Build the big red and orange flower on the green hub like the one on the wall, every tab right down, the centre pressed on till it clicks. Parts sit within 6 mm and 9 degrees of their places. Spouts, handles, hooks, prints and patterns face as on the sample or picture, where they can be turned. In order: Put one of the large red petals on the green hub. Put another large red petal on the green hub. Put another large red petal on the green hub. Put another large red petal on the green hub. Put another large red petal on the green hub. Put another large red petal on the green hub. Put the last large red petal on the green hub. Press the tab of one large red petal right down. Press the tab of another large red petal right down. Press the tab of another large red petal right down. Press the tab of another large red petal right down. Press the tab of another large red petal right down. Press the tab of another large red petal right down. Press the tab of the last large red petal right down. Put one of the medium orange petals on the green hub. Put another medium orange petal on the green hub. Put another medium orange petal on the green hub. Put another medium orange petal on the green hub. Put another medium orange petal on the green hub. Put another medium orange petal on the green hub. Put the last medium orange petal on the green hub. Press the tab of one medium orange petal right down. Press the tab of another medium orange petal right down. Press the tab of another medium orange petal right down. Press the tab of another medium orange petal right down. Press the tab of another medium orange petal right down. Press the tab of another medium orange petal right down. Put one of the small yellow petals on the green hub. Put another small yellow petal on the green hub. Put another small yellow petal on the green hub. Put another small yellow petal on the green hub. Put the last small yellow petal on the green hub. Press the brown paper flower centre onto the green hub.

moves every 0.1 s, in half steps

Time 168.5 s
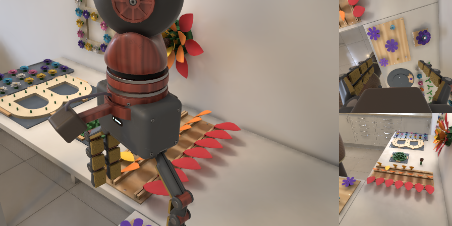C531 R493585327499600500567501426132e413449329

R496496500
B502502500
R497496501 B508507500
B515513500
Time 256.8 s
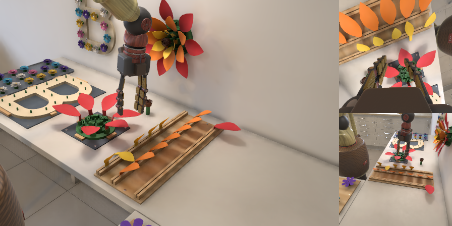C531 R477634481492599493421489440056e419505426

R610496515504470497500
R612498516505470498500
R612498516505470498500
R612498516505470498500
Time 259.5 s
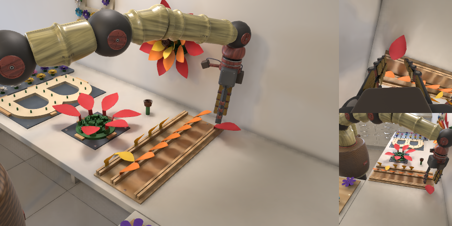C531 R550643492494600498477496403056e465560439

hold
hold
R495496497
hold
hold
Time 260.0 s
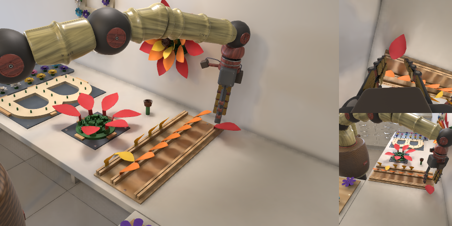C531 R550642492494600498477497403056e464559439

hold
hold
hold
R495508496498502499500
R495520496
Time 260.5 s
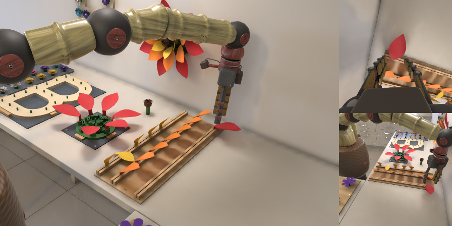C531 R550644492494600497476496403056e464559439

R495528496499502502500
R498526495
R499522493498500499500
R500512491
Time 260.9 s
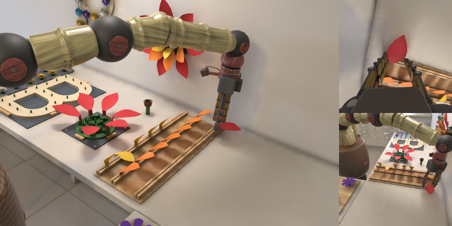C531 R550650491493600496476495403056e465564439

R498504495500500500500
hold
hold
R495498497
hold
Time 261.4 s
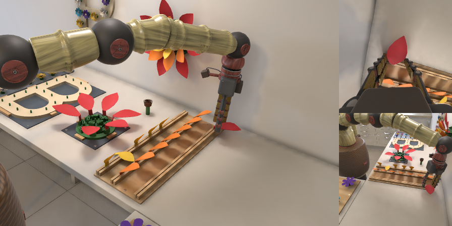C531 R551651491493600496476495403056e466565439

hold
hold
R495496497500500500480
hold
hold
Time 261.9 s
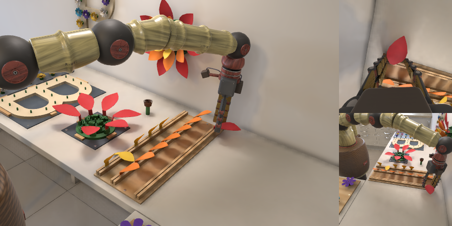C531 R551651491493600496476494403056e466566439

hold
hold
hold
hold
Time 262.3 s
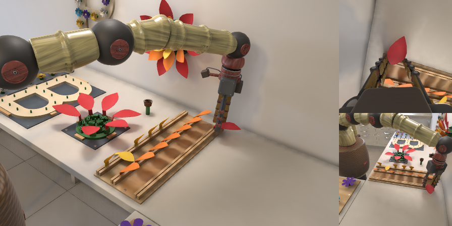C531 R551651491493600496476494403047e466566440

hold
hold
hold
hold
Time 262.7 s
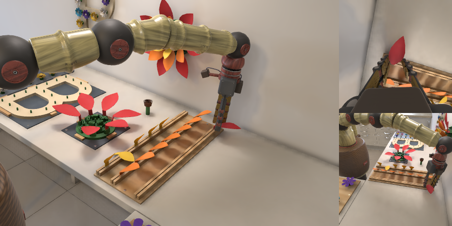C531 R551651491493600496476495403039e466566439

R494496495
hold
hold
hold
